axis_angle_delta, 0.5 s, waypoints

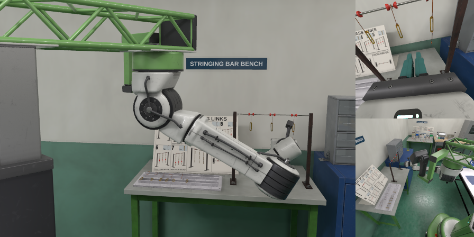R 1007 -1 1021, 81 58 -11, 59 -81 0, 10. Base. Camera -325 -743 1337, 69 71 -14, 71 -70 0

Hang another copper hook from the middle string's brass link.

position: -11.9 12.2 -0.9; rotation: -0.59 0.80 0.03 32.3
base: 0.0 0.0 0.0
